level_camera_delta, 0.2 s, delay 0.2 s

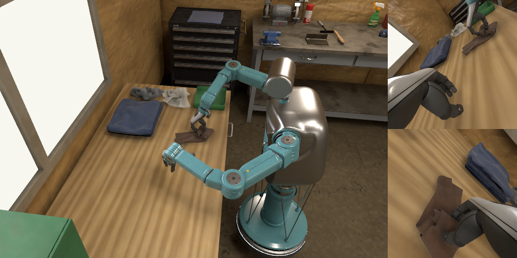R 49 1127 1340, 33 94 -7, -92 34 20, 25, tips 15 27 124, 21 67 126, 4 67 126. L -110 1076 1001, 0 100 0, 44 0 -90, 31, tips 15 -24 124, 21 -70 125, 4 -70 125. Base. Camera 1979, 0 64 77, 100 -1 0

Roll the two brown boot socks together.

R493501502504497520501t500500500i500500500m500500500 L500500500500500500501t500500500m500501500 B500500500
